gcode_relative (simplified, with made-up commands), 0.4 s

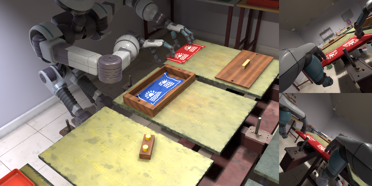R 557 324 -1, 47 22 -85, 77 36 52, 77, tips 21 10 153, 30 107 155, 6 107 155. L 556 547 -1, 52 0 -85, -85 0 -52, 80, tips 22 -7 153, 30 -107 155, 6 -107 154. Base. Camera 1456 -950 863, -54 60 -59, 77 63 -7

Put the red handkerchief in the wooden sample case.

T1 G91 G1 X34.5 Y2.1 Z0.7 A1.3 B-2.2 C0.0 S62.3
T1 M100 (thumb) 0.1 5.2 0.0
T1 M100 (index) -0.1 -6.2 0.0
T1 M100 (middle) 0.1 -6.1 0.0
T2 G91 G1 X38.5 Y-0.7 Z0.8 A0.0 B-2.7 C0.0 S66.4
T2 M100 (thumb) 0.1 -4.6 0.0
T2 M100 (index) -0.1 6.2 0.0
T2 M100 (middle) 0.0 6.1 0.0
